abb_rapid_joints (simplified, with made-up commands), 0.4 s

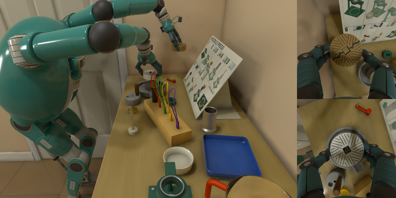R joints 118 49 -88 101 96 -54 95, 510 38 890, 12 39 -91, 95 -30 0, 71, tips 0 -44 145, 12 45 147, -12 44 147. L joints 145 -13 122 86 -84 -71 35, 671 177 998, 46 -8 -88, -20 -98 -1, 71, tips 0 44 145, 12 -45 147, -12 -44 147. Torso joints 402. Base. Camera 525 -936 1281, -3 87 -49, 100 0 -5
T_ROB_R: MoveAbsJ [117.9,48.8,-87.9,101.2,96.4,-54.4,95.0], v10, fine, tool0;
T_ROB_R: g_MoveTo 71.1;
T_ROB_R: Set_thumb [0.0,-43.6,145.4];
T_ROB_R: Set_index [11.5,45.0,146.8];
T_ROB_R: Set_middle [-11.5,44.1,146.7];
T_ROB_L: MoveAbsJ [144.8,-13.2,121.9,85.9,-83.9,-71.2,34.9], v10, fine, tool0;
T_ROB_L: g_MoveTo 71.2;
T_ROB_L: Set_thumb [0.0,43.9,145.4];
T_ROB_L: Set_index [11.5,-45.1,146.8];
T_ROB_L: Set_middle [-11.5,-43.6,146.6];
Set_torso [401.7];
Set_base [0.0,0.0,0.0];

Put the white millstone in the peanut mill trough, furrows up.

T_ROB_R: MoveAbsJ [115.1,47.7,-89.1,101.1,92.9,-52.0,96.0], v80, fine, tool0;
T_ROB_R: g_MoveTo 56.4;
T_ROB_R: Set_thumb [0.0,-13.6,138.7];
T_ROB_R: Set_index [11.5,19.0,142.8];
T_ROB_R: Set_middle [-11.5,20.3,142.8];
T_ROB_L: MoveAbsJ [144.9,-13.3,121.9,86.1,-83.9,-71.2,34.8], v10, fine, tool0;
T_ROB_L: g_MoveTo 56.3;
T_ROB_L: Set_thumb [0.0,13.9,138.7];
T_ROB_L: Set_index [11.5,-19.3,142.8];
T_ROB_L: Set_middle [-11.5,-20.3,142.8];
